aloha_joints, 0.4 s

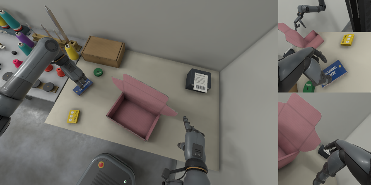R joints 0 36 -20 130 10 -55 28, 559 -183 160, 42 10 -90, 88 22 43, 71, tips 17 -13 122, 29 105 124, 6 44 75, -13 40 67. L joints 26 49 -5 75 86 -103 -89, 529 399 60, 0 0 -100, 11 99 0, 28, tips 17 -16 123, 26 -76 125, 6 -44 75, -13 -40 66. Torso joints 608. Base. Camera 410 -21 695, 35 16 -92, 51 -86 5
[0.450, 0.847, -0.083, 1.306, 1.504, -1.802, -1.549, 0.29, 0.017, -0.016, 0.123, 0.026, -0.076, 0.125, 0.006, -0.044, 0.075, -0.013, -0.040, 0.066, 0.008, 0.624, -0.341, 2.261, 0.169, -0.956, 0.493, 0.74, 0.017, -0.013, 0.122, 0.029, 0.105, 0.124, 0.006, 0.044, 0.075, -0.013, 0.040, 0.067, 0.608, 0.000, 0.000, 0.000]

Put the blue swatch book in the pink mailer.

[0.450, 0.847, -0.083, 1.305, 1.504, -1.802, -1.549, 0.71, 0.017, 0.008, 0.123, 0.029, -0.100, 0.125, 0.006, -0.076, 0.119, -0.014, -0.061, 0.110, 0.007, 0.624, -0.341, 2.261, 0.168, -0.956, 0.493, 0.74, 0.017, -0.012, 0.122, 0.029, 0.105, 0.124, 0.006, 0.043, 0.075, -0.013, 0.040, 0.066, 0.608, 0.000, 0.000, -0.001]
